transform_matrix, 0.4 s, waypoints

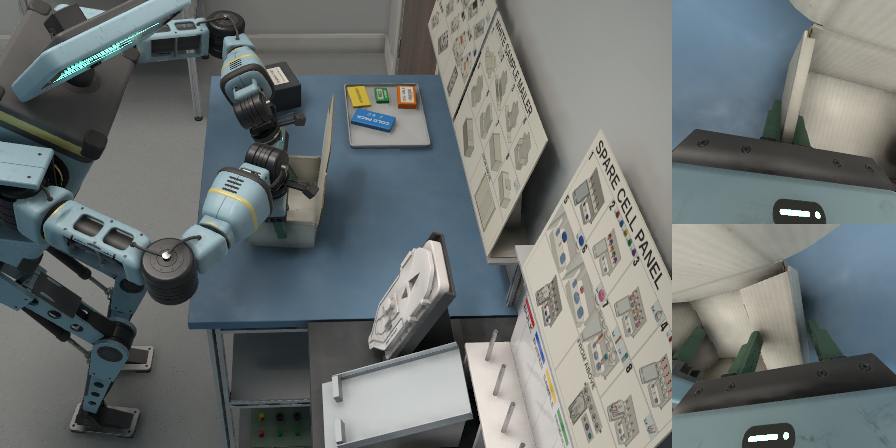R 551 -83 67, 12 19 -97, 2 -98 -19, 64. L 557 119 24, 43 0 -90, 1 -100 0, 9. Base. Camera 680 -1309 1318, -1 70 -72, 100 4 3
right matrix: 0.992 0.020 0.124 0.551 -0.003 -0.982 0.188 -0.083 0.125 -0.187 -0.974 0.067; gripper: 0.064
left matrix: 0.904 0.008 0.428 0.557 0.009 -1.000 -0.001 0.119 0.428 0.004 -0.904 0.024; gripper: 0.009
base: 0.000 0.000 0.000

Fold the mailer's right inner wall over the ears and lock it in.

right matrix: 0.971 0.004 0.240 0.554 0.002 -1.000 0.011 -0.092 0.240 -0.010 -0.971 0.047
left matrix: 0.903 0.009 0.429 0.557 0.010 -1.000 -0.001 0.118 0.429 0.005 -0.903 0.020; gripper: 0.007
